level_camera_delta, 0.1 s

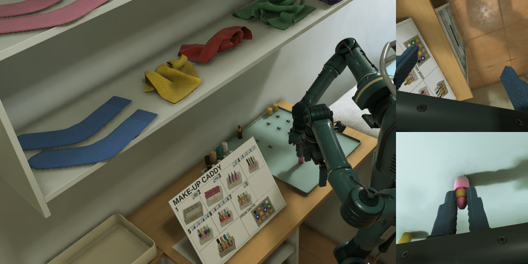R 273 1303 1498, 0 100 0, -69 0 -72, 15. L 244 1032 1100, 0 100 0, 19 0 -98, 110. Base. Camera 1362, -7 61 79, 99 12 0

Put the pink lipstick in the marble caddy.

R497486501500500500486 L500500500 B500500500
